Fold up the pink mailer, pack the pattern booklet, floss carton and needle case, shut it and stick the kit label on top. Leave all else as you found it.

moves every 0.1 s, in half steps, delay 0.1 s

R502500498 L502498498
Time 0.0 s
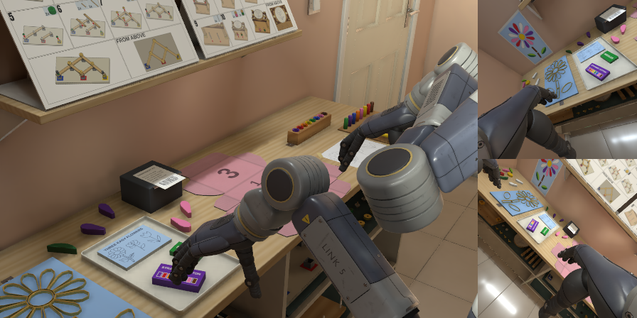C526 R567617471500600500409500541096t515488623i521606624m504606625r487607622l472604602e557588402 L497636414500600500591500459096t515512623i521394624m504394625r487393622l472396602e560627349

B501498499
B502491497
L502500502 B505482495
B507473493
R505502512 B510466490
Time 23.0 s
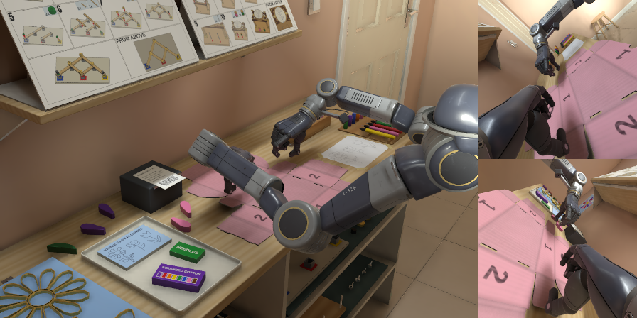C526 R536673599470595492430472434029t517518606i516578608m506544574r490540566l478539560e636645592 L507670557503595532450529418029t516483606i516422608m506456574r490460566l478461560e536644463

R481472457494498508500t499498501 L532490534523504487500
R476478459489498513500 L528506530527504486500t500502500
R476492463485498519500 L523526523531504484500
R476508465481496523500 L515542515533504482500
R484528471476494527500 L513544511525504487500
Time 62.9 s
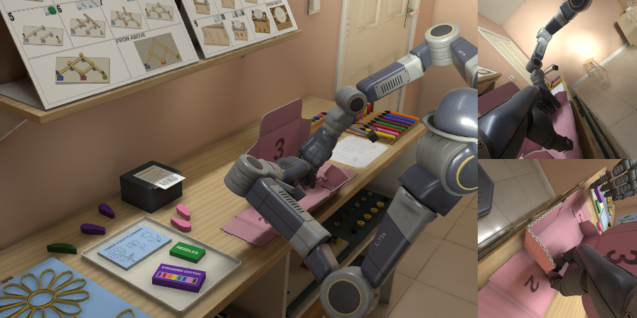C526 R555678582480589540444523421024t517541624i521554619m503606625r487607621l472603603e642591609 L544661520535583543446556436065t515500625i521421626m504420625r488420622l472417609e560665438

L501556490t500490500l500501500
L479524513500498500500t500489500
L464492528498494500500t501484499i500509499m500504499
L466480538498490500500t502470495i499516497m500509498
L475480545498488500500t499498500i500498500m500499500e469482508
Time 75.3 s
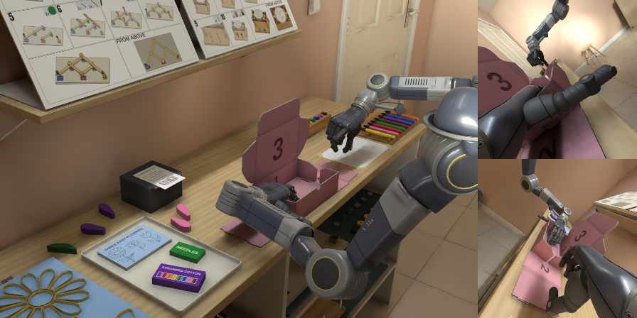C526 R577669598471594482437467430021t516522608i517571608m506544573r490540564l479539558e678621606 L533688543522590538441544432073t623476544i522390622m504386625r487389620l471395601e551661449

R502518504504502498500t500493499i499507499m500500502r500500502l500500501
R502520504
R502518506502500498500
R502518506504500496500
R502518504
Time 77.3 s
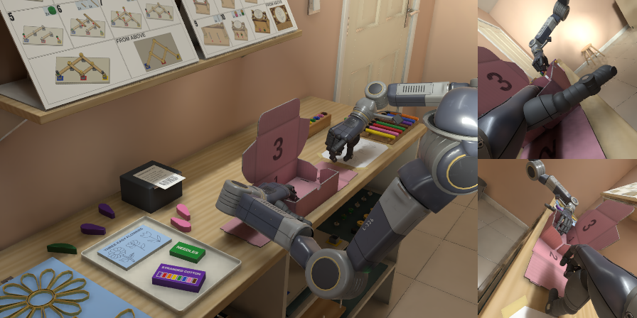C526 R578678601474596488435473429031t516515607i516578607m506544575r490540566l478539559e677624605 L533688543522590538441544432073t623476544i522390622m504386625r487389620l471395601e550661449

R496528496
R496526496
R498516496
R500506498
hold
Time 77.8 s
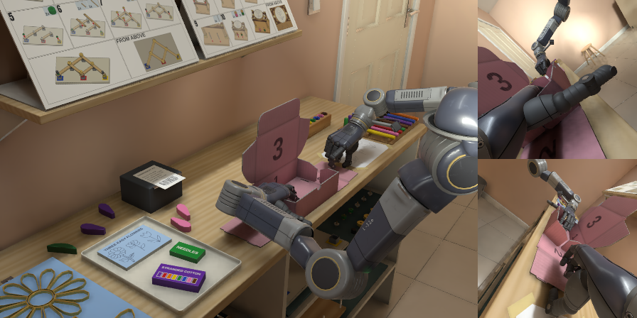C526 R578683601474596488434474429031t515516607i516578607m506544575r490540566l478539559e676626605 L533688543522590538441544432073t623476544i522390622m504386625r487389620l471395601e550661449

hold
R493504490
R487500483
R489494485
R494486492
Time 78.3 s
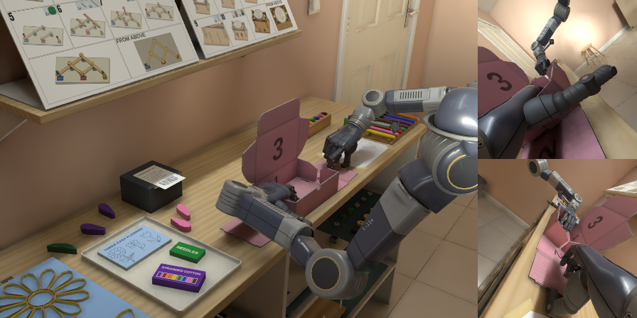C526 R576683599475596488434474429032t516515607i516578607m506544575r490540566l478539559e675626605 L533688543522590538441544432073t623476544i522390622m504386625r487389620l471395601e550661449

R494474492e502486504
R495470490t501501500e502482506
R498490494e500494502
R502512500t501502499
R506520506
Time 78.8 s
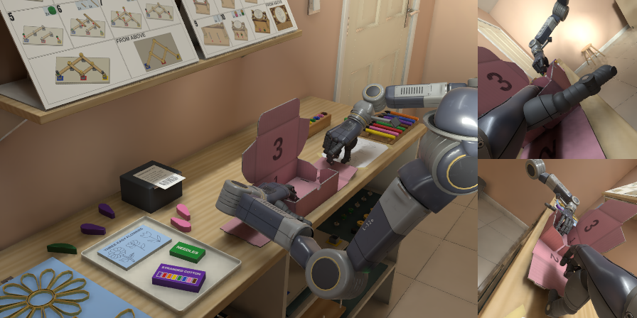C526 R576681599475596488434473429031t516515607i516578607m506544575r490540566l478539559e676624606 L533688543522590538441544432073t623476544i522390622m504386625r487389620l471395601e550661449

R508516508
R506514506
R502512500t499500500
R496506492t499499500
R491502487
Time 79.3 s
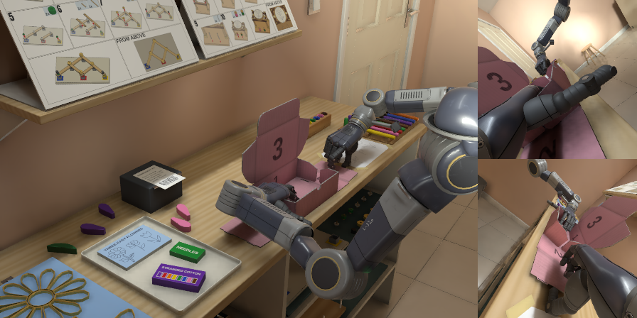C526 R577683600474596488434473429030t516516607i516578607m506544575r490540566l478539559e676626605 L533688543522590538441544432073t623476544i522390622m504386625r487389620l471395601e550661449

R491494489
R494484494
R496474494e500484506
R496468492e502480506
R496478494e502486504
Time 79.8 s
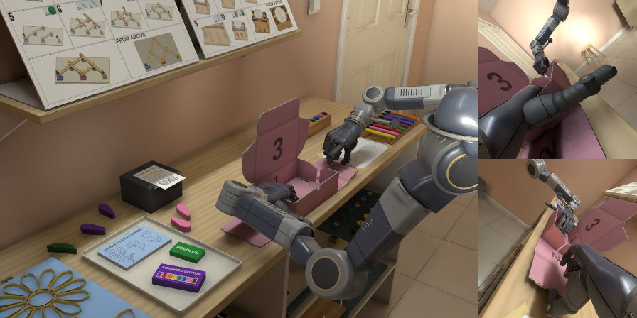C526 R576679599475596488434474429031t515515607i516578607m506544575r490540566l478539559e676623606 L533688543522590538441544432073t623476544i522390622m504386625r487389620l471395601e550661449

hold
R498498496t501501500
hold
R498496496
R494484494
R491472489
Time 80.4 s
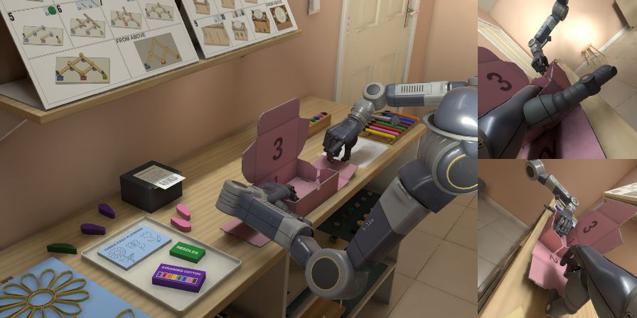C526 R575676598475596487434473429031t516515607i516578607m506544575r490540566l478539559e676622606 L533688543522590538441544432073t623476544i522390623m504386625r487389620l471395601e550661449

R489466485
R489462483
R487460481t500502499
R483458477e494474508
R480458473500500502500e487472509
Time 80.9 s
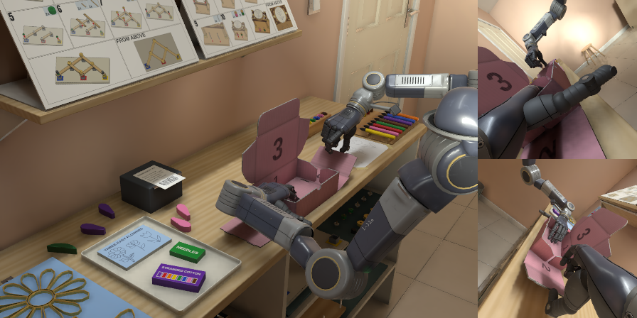C526 R572666595475596488434474429031t516516607i516578607m506544575r490540566l478539559e675617608 L533688543522590538441544432073t623476544i522390623m504386625r487389620l471395601e550661449

R476456469498500502500
R472458464496500504500
R470460462496500504500
R470464460496498506500e480490505
R468470458494498506500e478492505
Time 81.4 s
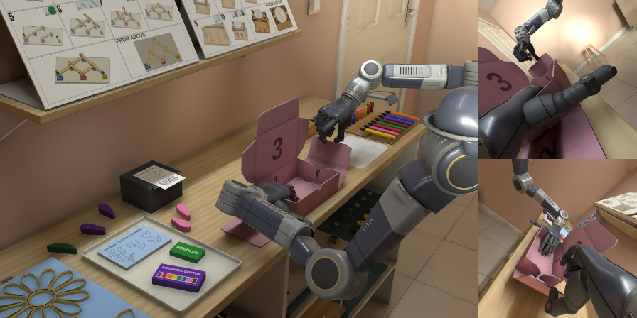C526 R565655585471595485436469430030t516516607i516578607m506544575r490540566l478539559e670613610 L533688543522590538441543432073t623476544i522390623m504386625r487389620l471395601e550661449

R469476456494500506500
R467480456494500506500t500499500
R468486458494500506500
R476490467496500506500
R504490502e506502498
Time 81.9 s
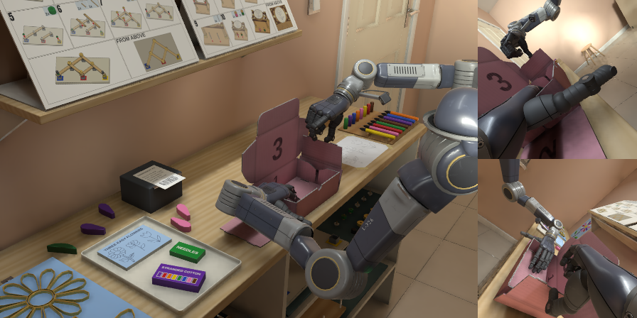C526 R557650574467592479438462431031t516516607i516578607m506544575r490540566l478539559e664614610 L533688543522590538441543432073t623476544i522390622m504386625r487389620l471395601e550661449

R533488544e532496498
R552492567e544500495
R560498576498500500500e547510491
R561504580494498504500e545522487
R563512580490496507500e537534484
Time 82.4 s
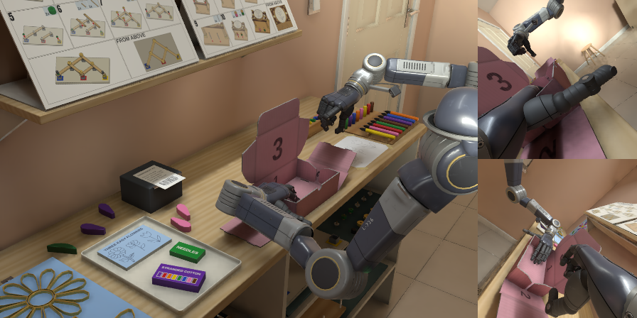C526 R572649594464590476440458432031t516516607i516578607m506544575r490540566l478539559e676616608 L533688543522590538441544432073t623476544i522390622m504386625r487389620l471395601e550661449

R560522576477494515500e523554479
R552530567467494524500e504578474
R543532553464494526500e484582473
R534530538469492522500e471566478
R517518519481494513500e475536488
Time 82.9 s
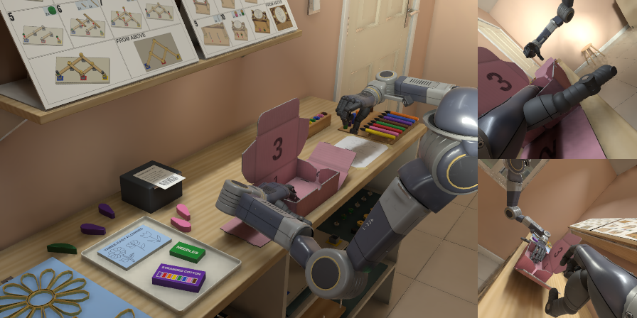C526 R584655608450572452454431444031t516516607i516578607m506544575r490540566l478539559e676634601 L533688543522590538441543432073t623476544i522390623m504386625r487389620l471395601e550661449

hold
hold
R498500496
hold
hold
Rt500499501i500501502
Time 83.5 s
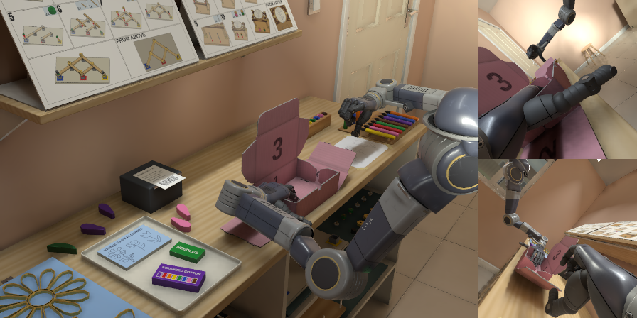C526 R584656608449570450456429445031t516516607i516578607m506544575r490540566l478539559e675635601 L533688543522590538441543432073t623476544i522390623m504386625r487389620l471395601e550661449

Rt501495508i500507510m499501511r500499505l501500501
Rt502487515i502517517m499509532r499501525l501498515
Rt498478514i503520514m498538546r497527550l499510538
Rt498479508i504516507m499559538r496554550l494541547
Rt499486502m499552518r498564528l492562529
Rt500495500i503505499l494551506
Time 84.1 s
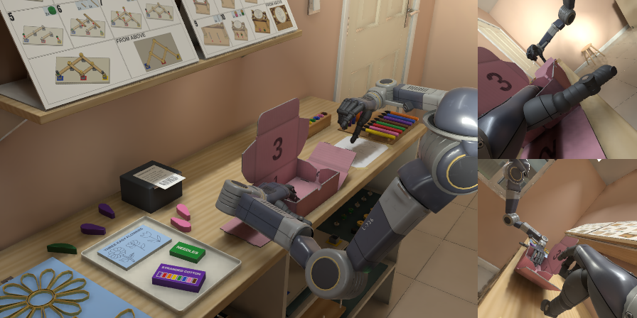C526 R584656608449570450456429445089t515492623i519602625m504588626r487575622l476561607e675635601 L533688543522590538441543432073t623476544i522390623m504386625r487389620l471395601e550661449

Rt500497499m500510499r501520498l499526494
Rt499498500l500510495
Rt500503501i500498501m500498500r500500499l500501500
R500502500t500515501i500486501m500489500r500490500l500489504
R500504500t500517501i500484501m500488500r500489500l500489504
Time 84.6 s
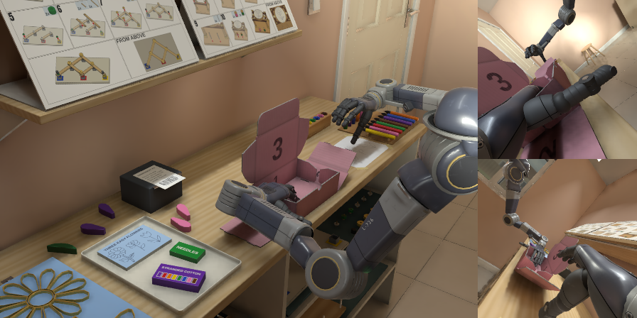C526 R584656608449570450456429445094t515493624i521601625m504602625r488603622l473595607e675635601 L533688543522590538441543432073t623476544i522390623m504386625r487389620l471395601e550661449

R500506500t500513500i500488500m500488500r500488500l500488502
R500506500t500512500i500489500m500488500r500489500l499491500
R500504500t500514500i500488500m500488500r500489500
R500504500t500514500i500488500m500488500r500489500l500491499
R500506500t500511500i500488500m500488500r500488500l500497500
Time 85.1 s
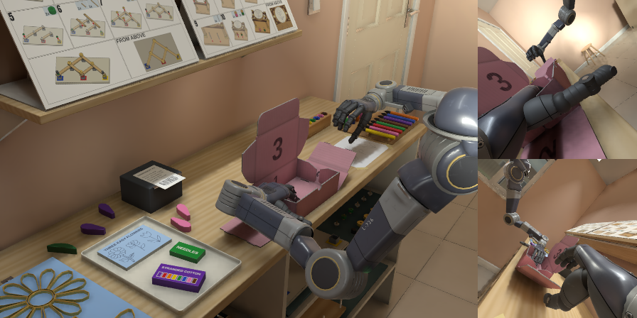C526 R584658609449570450456429445054t515514624i521581625m504584625r488586622l472579610e675636601 L533688543522590538441543432073t623476544i522390623m504386625r487389620l471395601e550661449

R500506498t500508500i500493500m500488500r500488500l500496500
R502506498t500502500i500495500m500495500r500489500l500497500
R502506500t500502500i500496500m500495500r500494500
R500504502t500503499i500496499m500499499r500497500
R500504500t500499500i500499500m500499500
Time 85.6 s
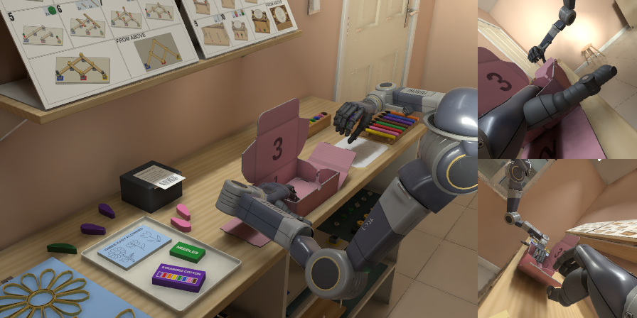C526 R585659609449570450456429445033t515523624i521570626m504572625r488571622l473572609e674637600 L533688543522590538441543432073t623476544i522390623m504386625r487389620l471395601e550661449

R500506500t500505499i500497499m500498499
R500506500t500499500i500501500m500500501
R500506500t500505500i500497500m500499500
R502506500t500498501i500501501
R502504500t500499501m500499500
